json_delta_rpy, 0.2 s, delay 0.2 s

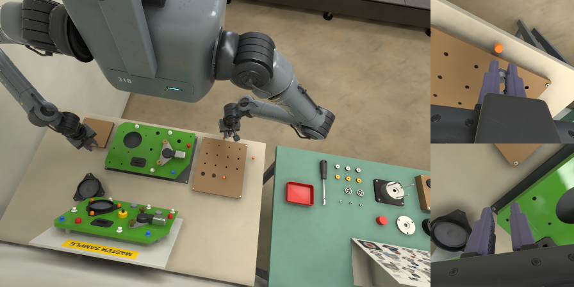R 129 -360 140, 0 0 -100, -86 50 0, 24. L -81 234 73, -1 0 -100, -29 96 0, 12. Base. Camera 451 206 1135, -40 -2 -92, -17 98 5

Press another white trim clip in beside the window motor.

{"left": {"position": {"x": 6.1, "y": -34.7, "z": 8.3}, "rotation": {"roll": 0.0, "pitch": 0.1, "yaw": 8.1}, "grip": 0.00}}
